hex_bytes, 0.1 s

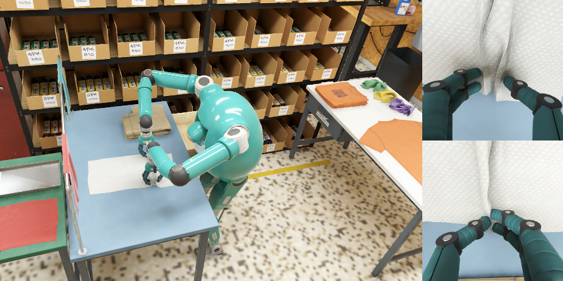R -229 1442 1519, 0 100 0, -95 0 -32, 0, tips 0 -11 146, 12 3 147, -12 5 147. L -168 1462 1334, 0 100 -1, 95 1 31, 32, tips 0 25 146, 12 -24 146, -12 -24 146. Base. Camera 2279, 6 65 76, 100 -10 0

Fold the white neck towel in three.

800800800800800800FF5800800800800800800800800800800800800800800800CFA800800800800814802800816801800800800
